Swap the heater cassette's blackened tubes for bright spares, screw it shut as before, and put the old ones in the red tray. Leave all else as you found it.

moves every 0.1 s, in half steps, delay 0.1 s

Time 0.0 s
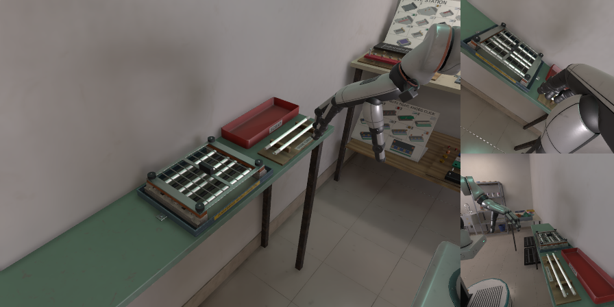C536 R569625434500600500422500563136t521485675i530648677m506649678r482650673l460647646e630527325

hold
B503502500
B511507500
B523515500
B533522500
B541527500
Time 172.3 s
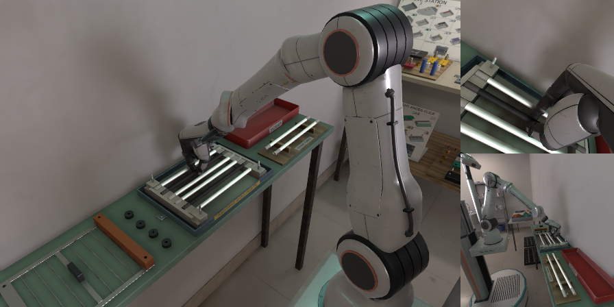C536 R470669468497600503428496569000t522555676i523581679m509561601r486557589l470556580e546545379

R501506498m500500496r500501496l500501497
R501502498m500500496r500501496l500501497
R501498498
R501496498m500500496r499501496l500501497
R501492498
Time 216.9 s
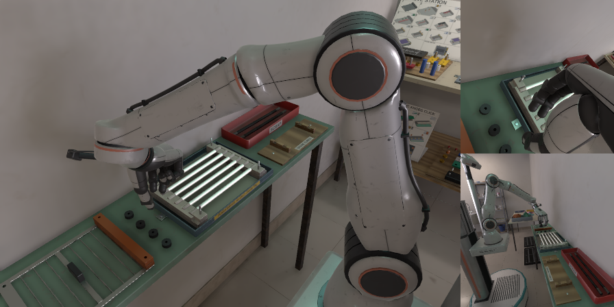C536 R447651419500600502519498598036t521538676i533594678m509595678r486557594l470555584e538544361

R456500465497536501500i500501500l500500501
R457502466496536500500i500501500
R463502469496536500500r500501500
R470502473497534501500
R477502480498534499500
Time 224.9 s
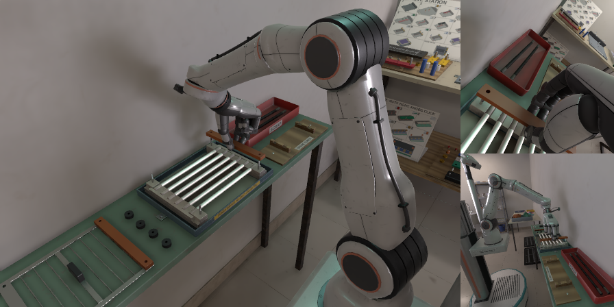C536 R500655484502600502565497576018t521547676i533587678m509587678r485561579l469560572e540548382

R499498497
hold
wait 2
R500500500498498499500
R500502500496494495500
R500504500
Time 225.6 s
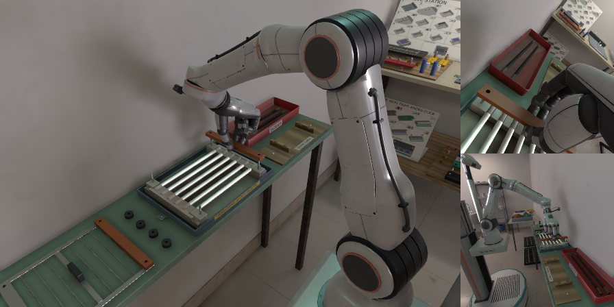C536 R500655483503600501564497576018t521547676i533587678m509587678r485561579l469560572e540548382

R501506498
R501504498500502500500
R503500499500504500500
R501498498500506500500
R501500498500506500500
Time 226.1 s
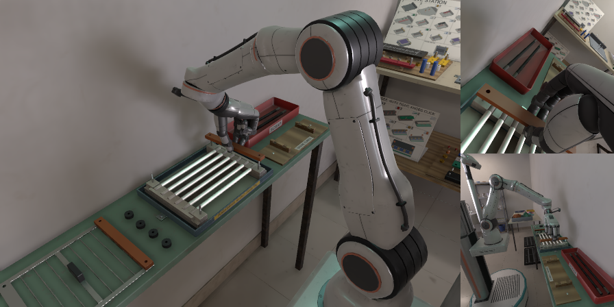C536 R500656484505600500564497577018t521547676i533587678m509587678r485561579l469560572e539549384

R501500498500506500500
R503498499500506500500
R501498498500502500500
R501500498502496501500
R503500499506496506500
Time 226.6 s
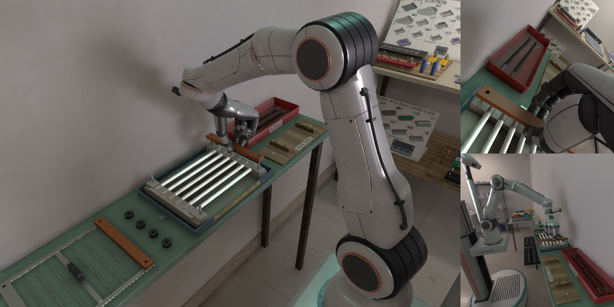C536 R500657483505600499567497574018t521547676i533587678m509587678r485561579l469560572e538549385

R505500499508498510500
R502500497507498509500
R499500495
R500500493
R503500495
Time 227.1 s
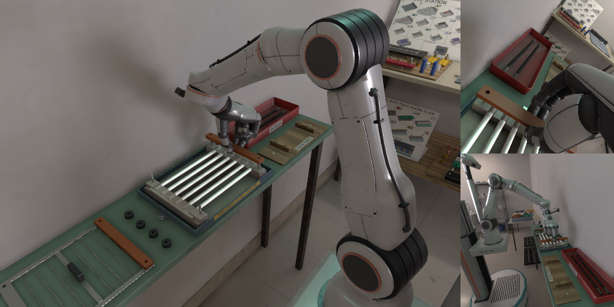C536 R499657483500600504565497576018t521547676i533587678m509587678r485561579l469560572e540547382

R505500499
R506500501
R505500503
R502500504
R500500500
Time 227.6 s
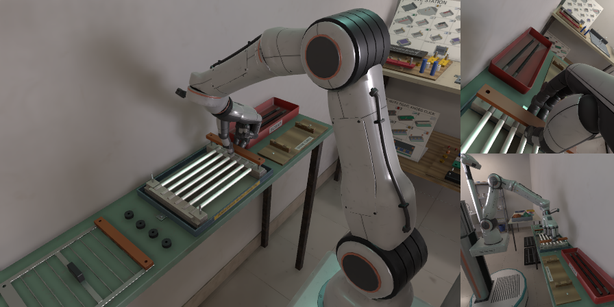C536 R500658483500600504565497576018t521547676i533587678m509587678r485561579l469560572e540547382

R499502497499500497500
R499500497
hold
hold
hold
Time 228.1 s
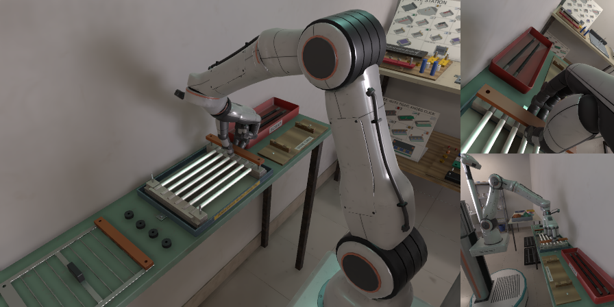C536 R500659483501600503565497576018t521547676i533587678m509587678r485561579l469560572e540548383

R501500498
R501504498
R501506498
R503506499
R503506499
R503506499
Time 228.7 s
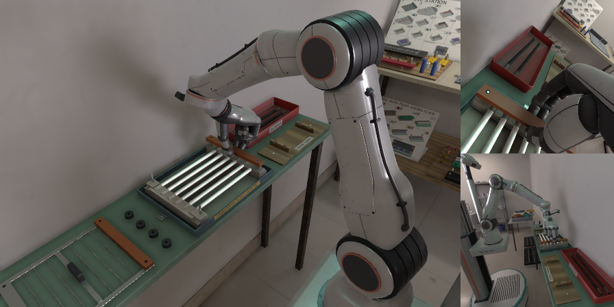C536 R500660483501600503565497576018t521547676i533587678m509587678r485561579l469560572e539548383

R501506498
R499504497
R499502497
R504500498
R505500499
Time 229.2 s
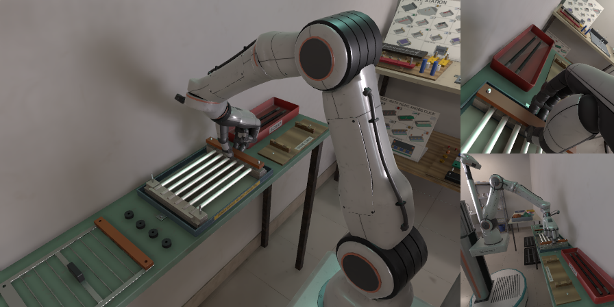C536 R500662483501600504565497576018t521547676i533587678m509587678r485561579l469560572e539549384

R502500501
R500502500
R500502496
hold
R504498500
